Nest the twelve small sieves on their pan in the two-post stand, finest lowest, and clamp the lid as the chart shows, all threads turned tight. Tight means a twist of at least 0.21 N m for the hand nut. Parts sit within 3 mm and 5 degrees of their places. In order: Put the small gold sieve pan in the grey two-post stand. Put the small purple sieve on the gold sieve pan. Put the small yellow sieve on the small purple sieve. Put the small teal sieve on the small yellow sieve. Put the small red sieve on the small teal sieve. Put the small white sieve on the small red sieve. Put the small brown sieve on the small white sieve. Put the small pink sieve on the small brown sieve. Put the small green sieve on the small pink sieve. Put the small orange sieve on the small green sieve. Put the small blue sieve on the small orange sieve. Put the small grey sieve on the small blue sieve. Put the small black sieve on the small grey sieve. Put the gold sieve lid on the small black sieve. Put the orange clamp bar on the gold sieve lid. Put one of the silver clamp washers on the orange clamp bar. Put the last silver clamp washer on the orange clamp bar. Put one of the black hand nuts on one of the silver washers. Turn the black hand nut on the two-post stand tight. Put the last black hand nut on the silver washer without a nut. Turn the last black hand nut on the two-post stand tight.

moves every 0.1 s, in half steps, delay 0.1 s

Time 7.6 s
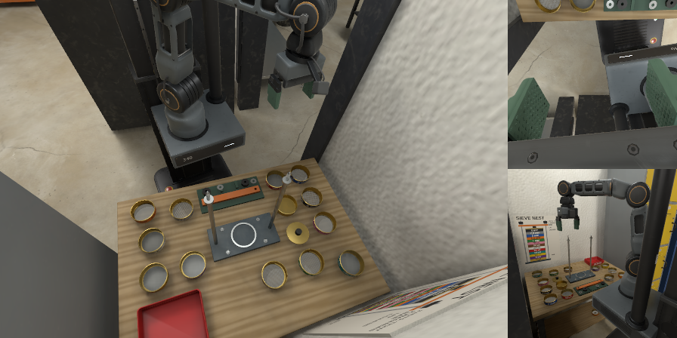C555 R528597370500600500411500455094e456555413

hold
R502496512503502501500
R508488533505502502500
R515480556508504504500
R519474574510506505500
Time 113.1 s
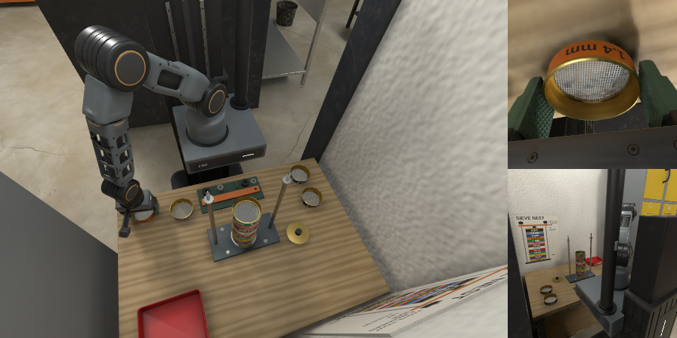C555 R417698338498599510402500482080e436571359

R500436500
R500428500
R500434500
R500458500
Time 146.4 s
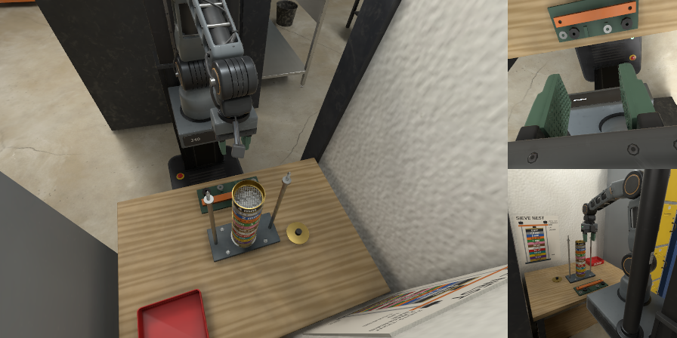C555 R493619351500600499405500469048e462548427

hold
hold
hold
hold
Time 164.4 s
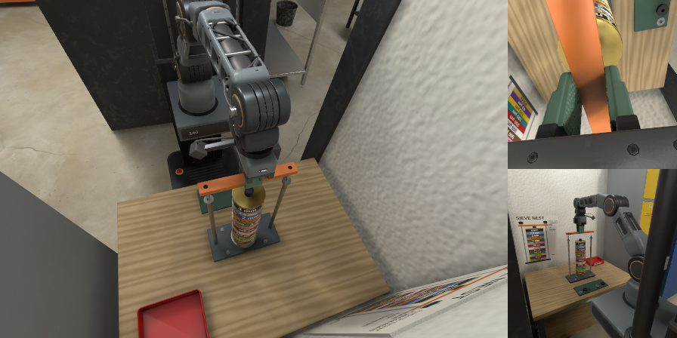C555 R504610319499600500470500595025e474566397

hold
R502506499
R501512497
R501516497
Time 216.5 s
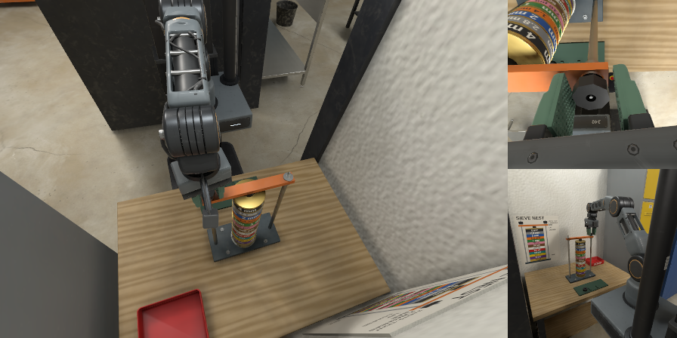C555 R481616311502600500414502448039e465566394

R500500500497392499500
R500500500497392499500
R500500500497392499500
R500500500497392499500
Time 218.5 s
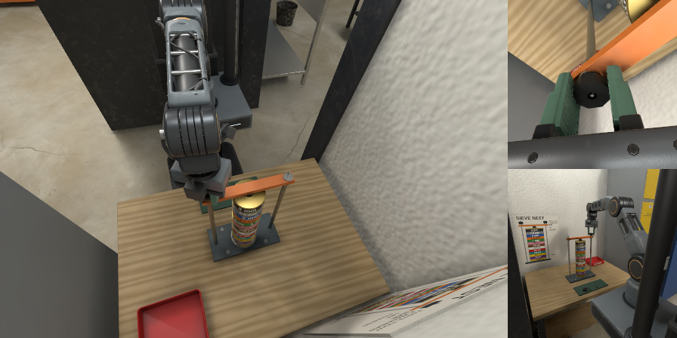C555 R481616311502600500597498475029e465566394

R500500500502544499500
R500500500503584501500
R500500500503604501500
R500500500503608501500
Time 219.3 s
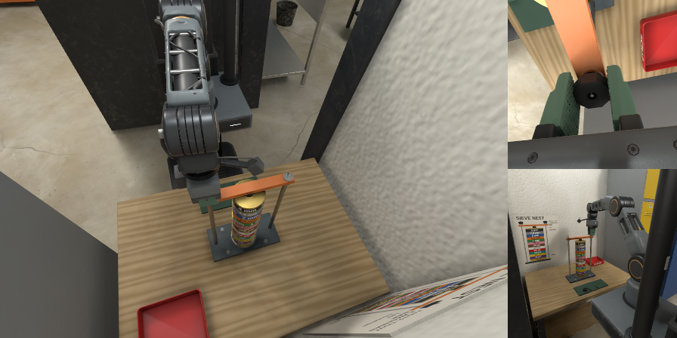C555 R481616311503600500514499401029e465566394

R501500497505608502500
R501500497504608500500
R501500497503608501500
R500500496504610500500
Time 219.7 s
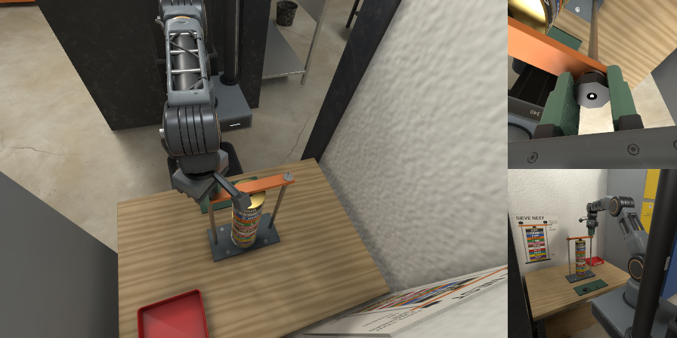C555 R481616312502600500439501420029e465566394

R500500496504608500500
R500500496502608499500
R500500496502608499500
R499500496503610501500
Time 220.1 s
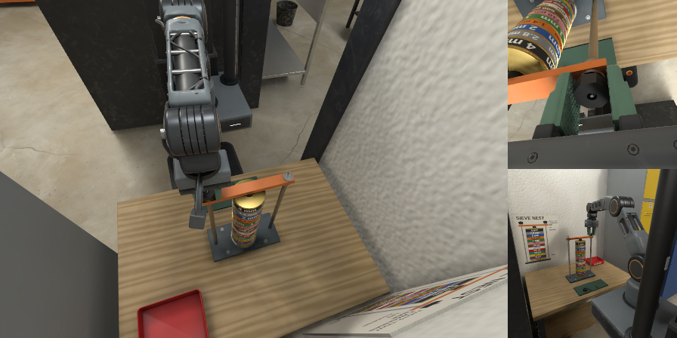C555 R481616312502600500401502486029e465566394

R499500496503608501500
R498500494503608501500
R498500494503608501500
R498500494503610501500
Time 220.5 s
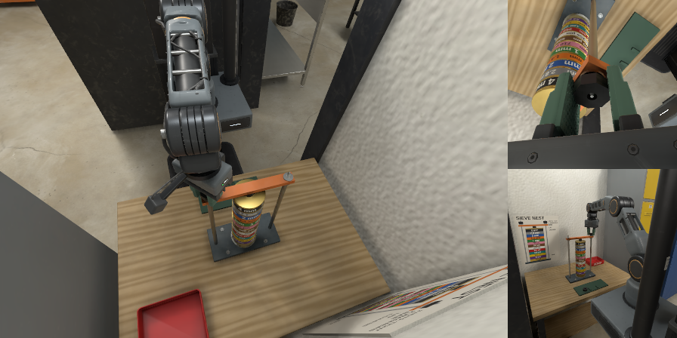C555 R481616312502600501420501560029e465566394

R497500497503610501500
R497500497503608501500
R497500497503608501500
R497500497505608502500
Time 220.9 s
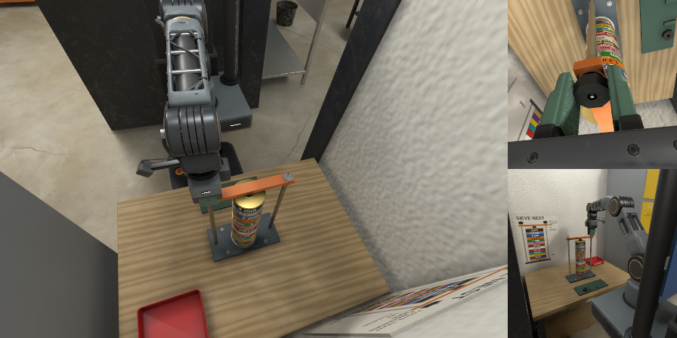C555 R482616312503600500487501599029e465566394

R497500497505608502500
R497500497504610500500
R497500499503608501500
R497500499504600500500
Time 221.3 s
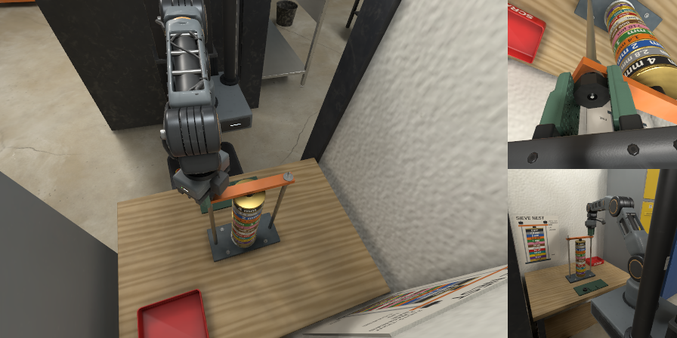C555 R481616311502600500561499580029e465566394

R497500499504566500500
hold
hold
hold
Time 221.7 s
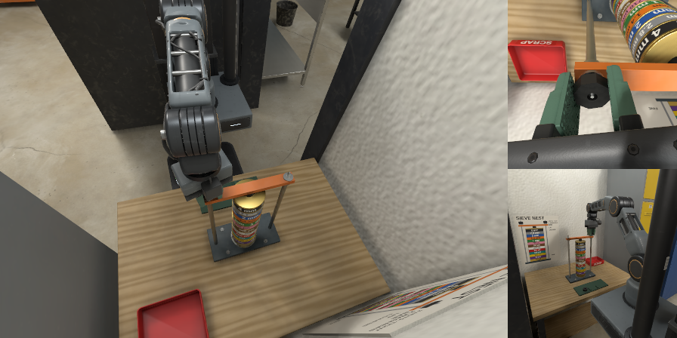C555 R481616311502600500586498550029e465566394

R497500499502500499514
R497500499502500499510
hold
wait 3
R500500500500476500500
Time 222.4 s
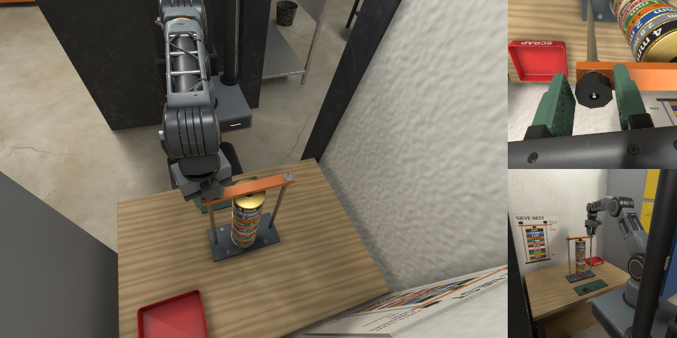C555 R481616311502600500586498550039e465567394

R500500500498434501500
R500500500497404499500
R501500502497394499500
R498500501497392499500
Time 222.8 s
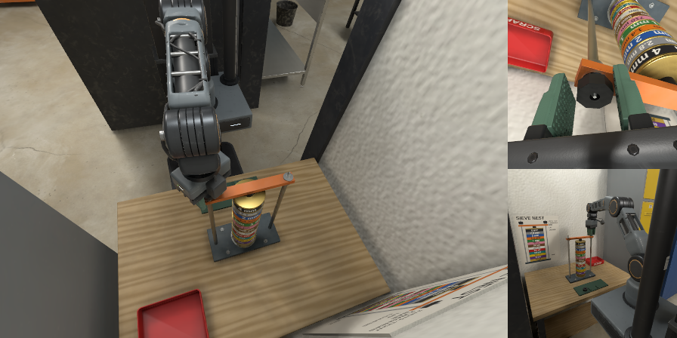C555 R481616311502600500560498580039e465567394

R500500500497390499500
R500498500497392499500
R500498500497392499500
R500500500497390499500
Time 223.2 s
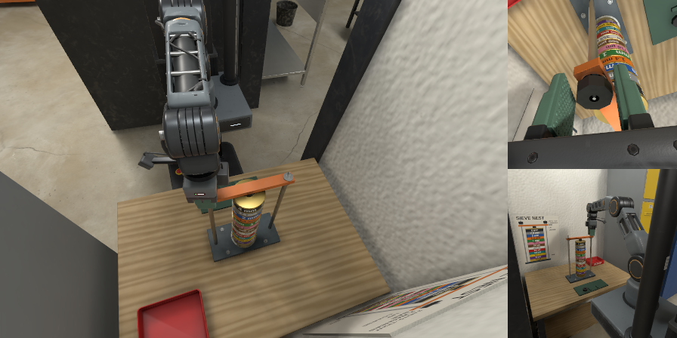C555 R481616311502600500486500599039e465566394

R500500500497392499500
R500500500497392499500
R500500500497392499500
R500500500497392499500
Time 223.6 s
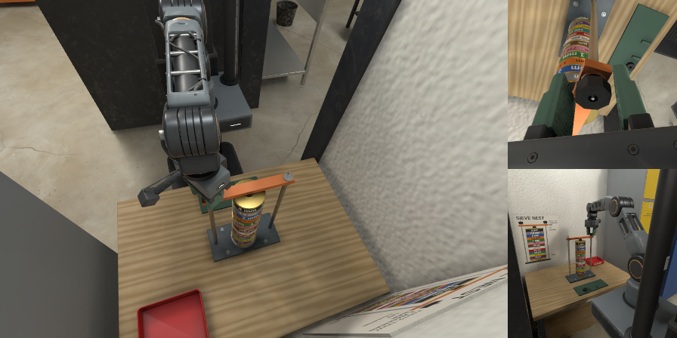C555 R481616311502600500420502560039e465566394

R500500500497392499500
R500500500498394501500
R500500500498392501500
R500500500497392499500
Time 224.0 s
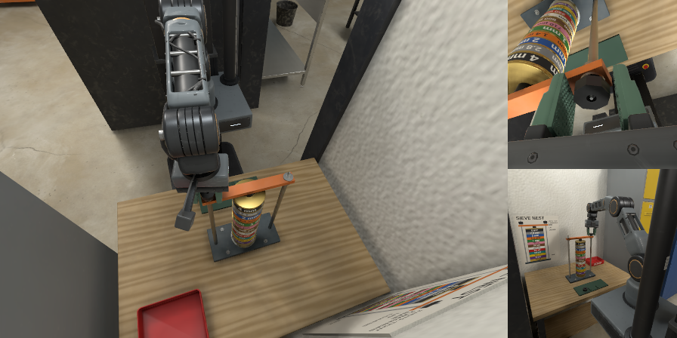C555 R481616311502600500401502486039e465566394

R500500500497392499500
R500500500497392499500
R500500500497392499500
R500500500497390499500
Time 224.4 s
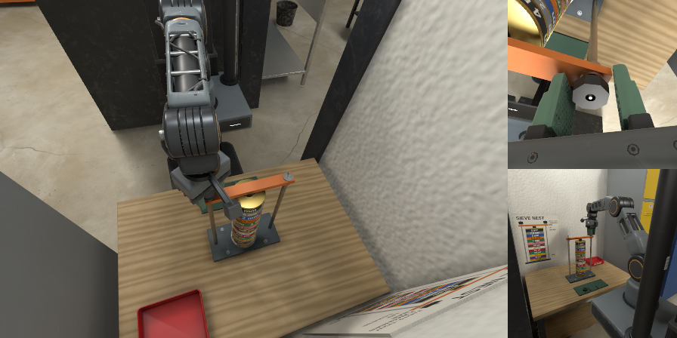C555 R481616311502600500440502420039e465567394

R500500500497392499500
R500500500497392499500
R500500500497392499500
R500500500497392499500
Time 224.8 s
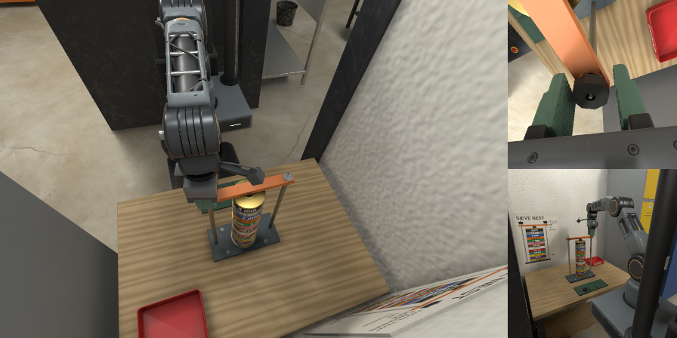C555 R481616311502600501514500401039e465567394

R500500500497392499500
R500500500497392499500
R500500500497392499500
R500500500497416499500
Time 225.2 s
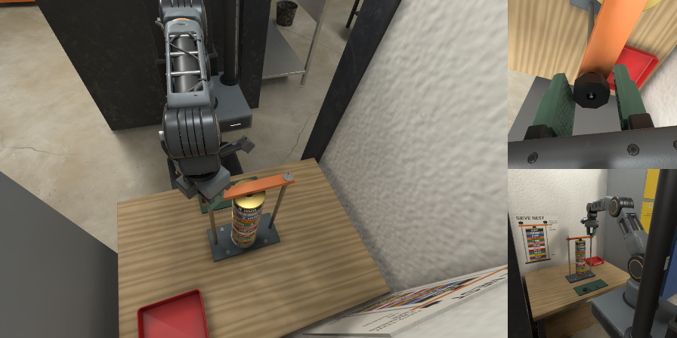C555 R481616311502600501580499440039e465567394

R500500500498458501500
R498500501500488500500
hold
R500500500500500500461
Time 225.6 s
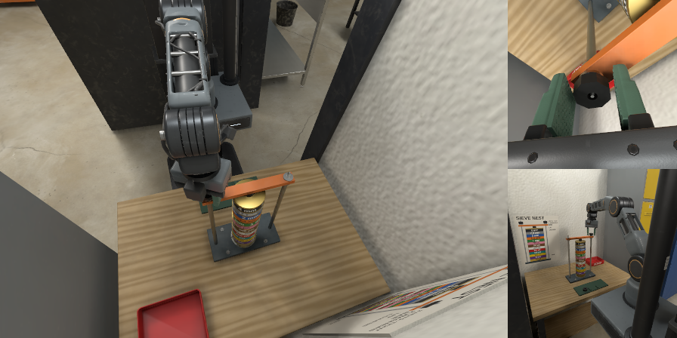C555 R481616311502600501597498475039e465567394

hold
hold
hold
hold
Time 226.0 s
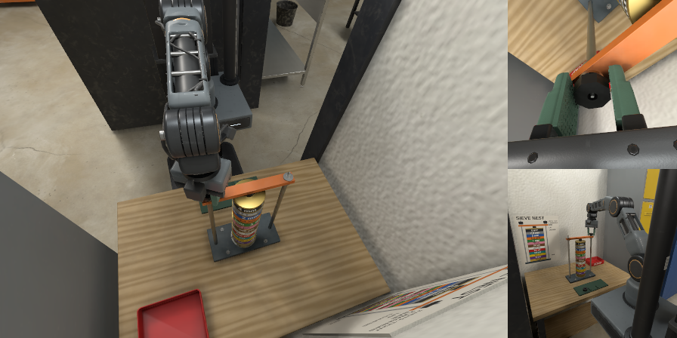C555 R481616311502600501597498475030e465567394

hold
R500500500500522500500
R500500500502564499500
R500500500503594501500
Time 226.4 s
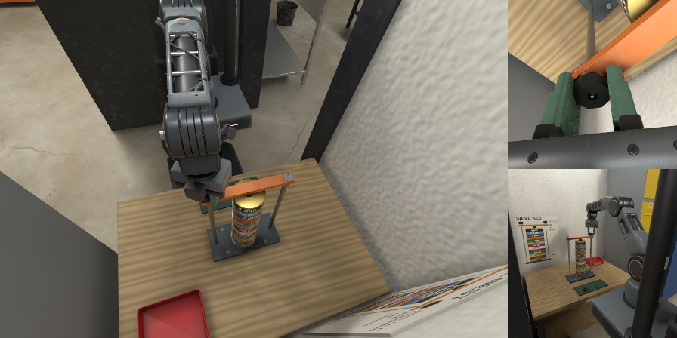C555 R481616311502600500595498470029e465566394

R500500500503602501500
R500500500503604501500
R500500500504604500500
R499500498504604500500
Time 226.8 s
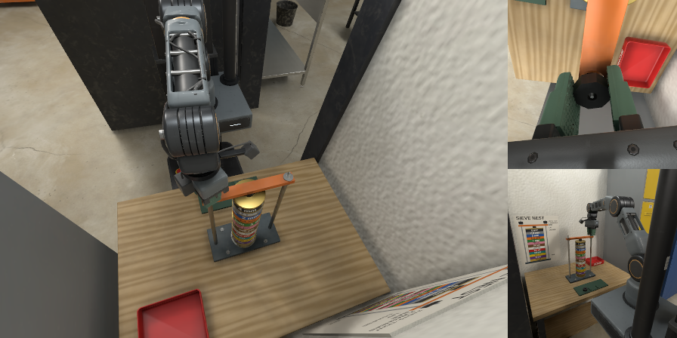C555 R481616311502600500553498415029e465566394

R499500498504604500500
R499500498505604502500
R501500497505606502500
R501500497504604500500
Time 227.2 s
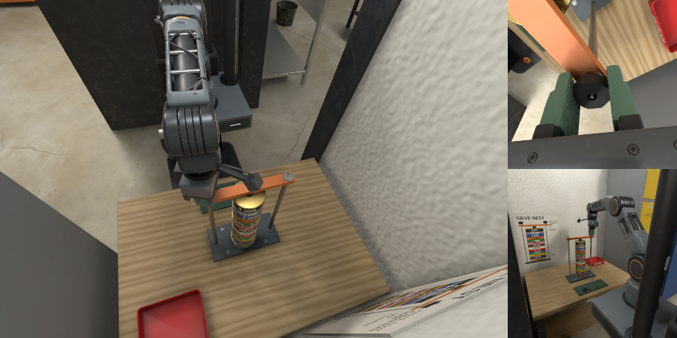C555 R481616312502600500480500402029e465566394

R501500497503604501500
R500500496504604500500
R500498496504604500500
R500498496502606499500
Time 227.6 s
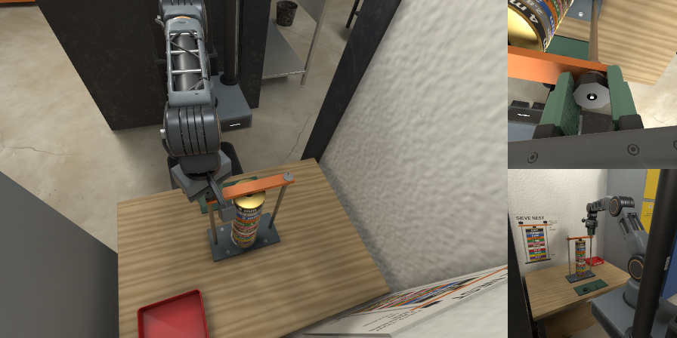C555 R481616312502600500419501442029e465566394

R500500496502606499500
R499500496502604499500
R499500496503604501500
R499500496503604501500
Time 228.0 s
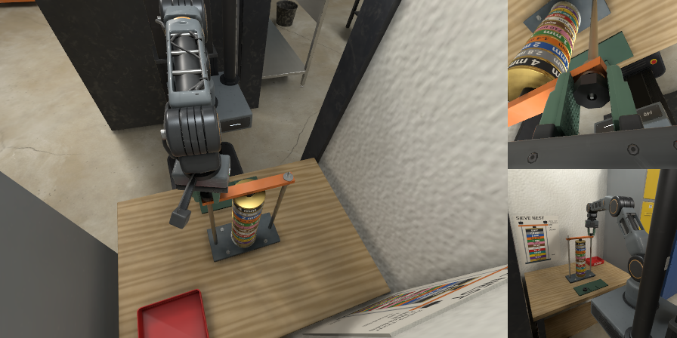C555 R481616312502600500401502514029e465566394

R499500496503604501500
R499500496503596501500
R499500496503580501500
R497498497503570501500
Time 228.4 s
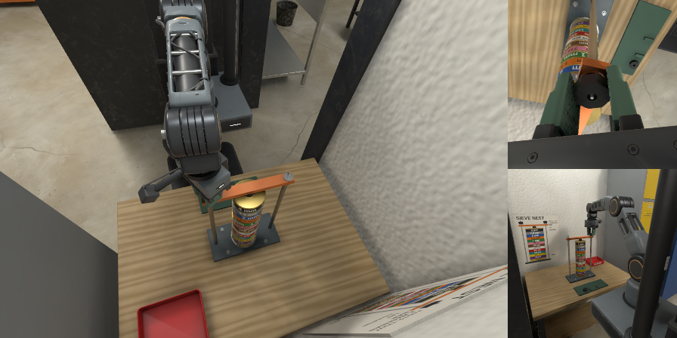C555 R481616312502600500436501577029e465566394

R497498497503566501500
R497498497503564501500
R497498497503564501500
R497498497503552501500
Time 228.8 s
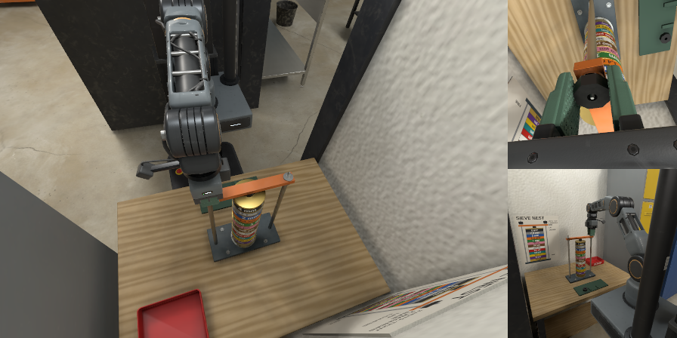C555 R481616312502600500479500598029e465566394

R497498497500528500500
R497498497500510500500
hold
hold
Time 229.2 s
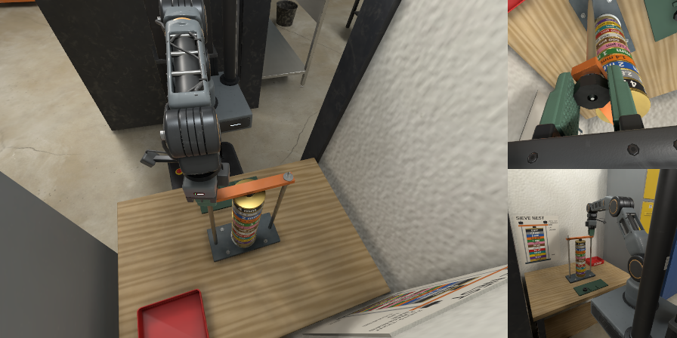C555 R481616312503600501501499600029e465566394

R497498497500502500514
R497498497500502500510
hold
R500500500
R501488502
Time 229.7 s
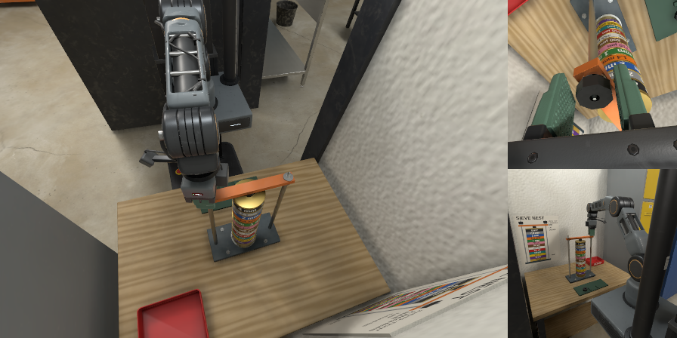C555 R481616311503600500502500600043e465566394

R500462500
R501450502500498500500
R505460509500492500500
R509476518501482502500
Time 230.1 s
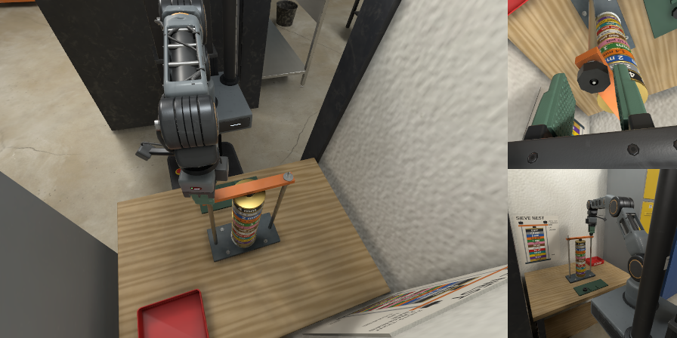C555 R481610311503600500502500600039e465566394

R512486527501472502500
R514496533500466500500
R515502535500462500500
R516508537500460500500
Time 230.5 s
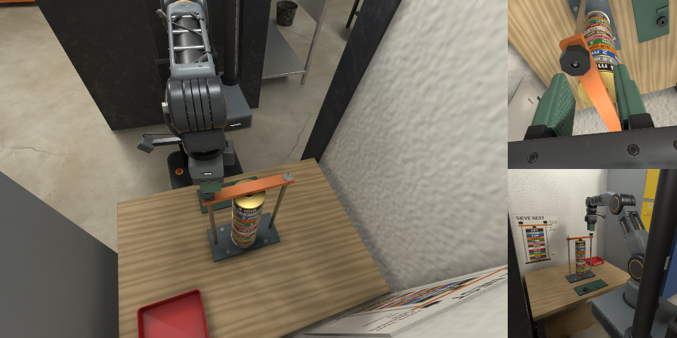C555 R484607316502600501484500599039e465563398

R516512537500460500500
R513514536500462500500
R510518533500462500500
R512522532500460500500
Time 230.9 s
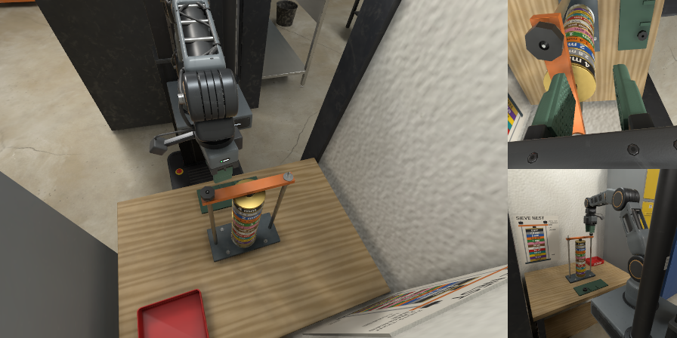C555 R487609324501600501456500590039e465559405

R512526532500460500500
R509528531498460501500
R509530529498462501500
R509532529500462500500
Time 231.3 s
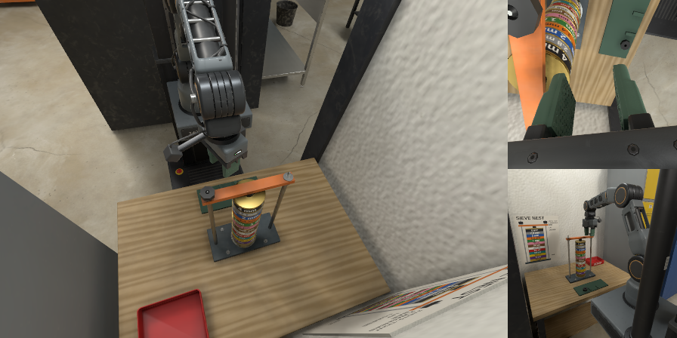C555 R489614331501600501432500574039e465556411

R508534527500460500500
R508536527500460500500
R510538526500460500500
R510538526500460500500
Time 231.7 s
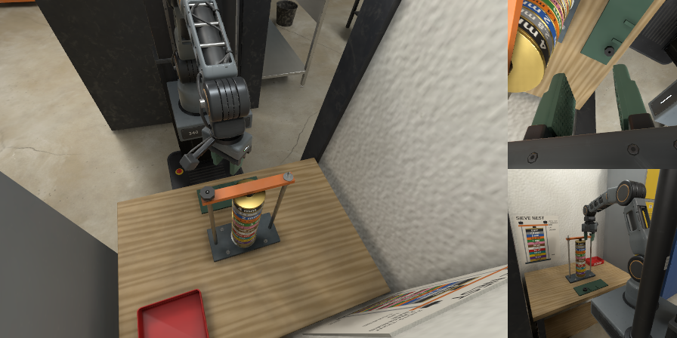C555 R491622336500600500414500551039e465554414

R507540525500462500500
R507540525500462500500
R509542524500462500500
R509542524500460500500
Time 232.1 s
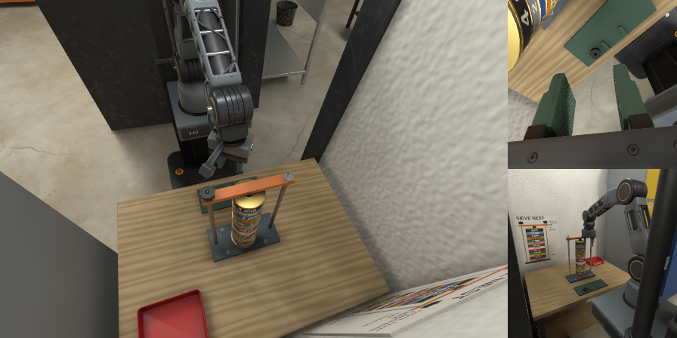C555 R493630342500600500403500525039e465553416

R508544522500460500500
R508542522500462500500
R508544522500462500500
R508544522500460500500
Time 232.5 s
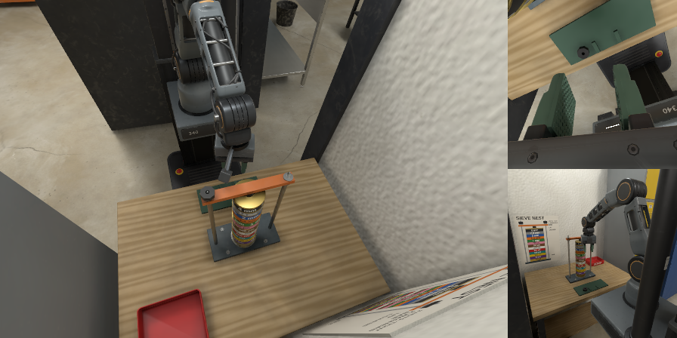C555 R495639346500600500400500496039e466553417

R508544522500460500500
R510544522500462500500
R510546522500462500500
R508546522500460500500
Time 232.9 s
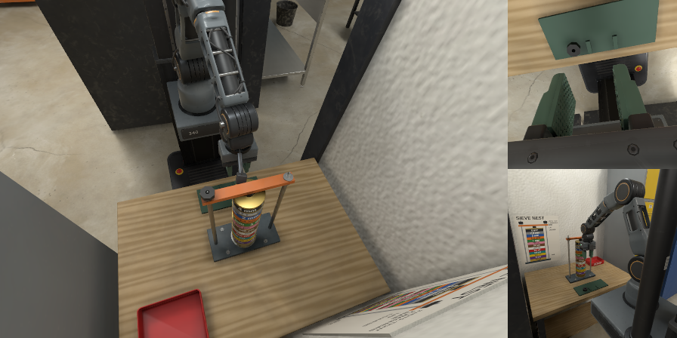C555 R497649351499600500405499468039e468554416

R508546522500460500500
R508546522500460500500
R508546522500462500500
R508546522500462500500
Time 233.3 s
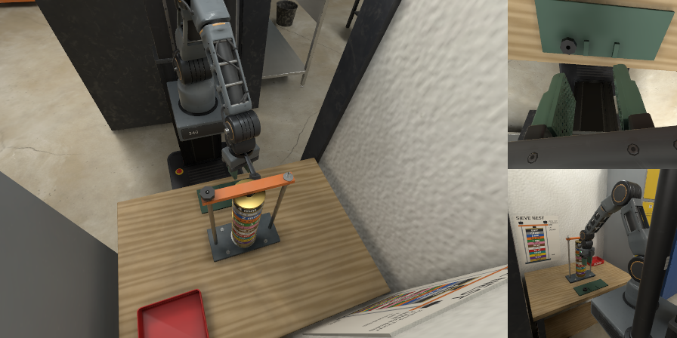C555 R499659356499600500419499442039e470555414

R508546522502462499500
R508546522502460499500
R508546522499460498500
R508546522499460498500
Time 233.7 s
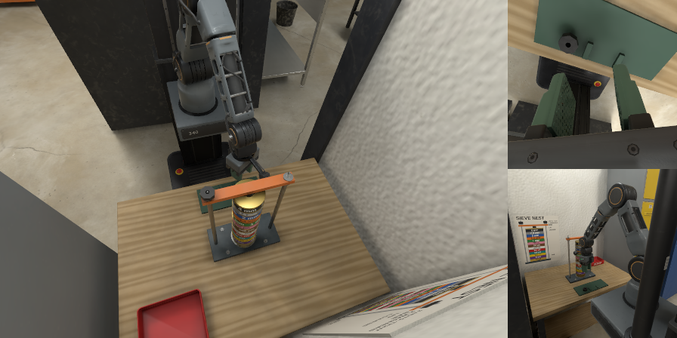C555 R501669360499600500439500421039e474557411

R508546522500462500500
R508546522500462500500
R508548522500462500500
R508546522500460500500
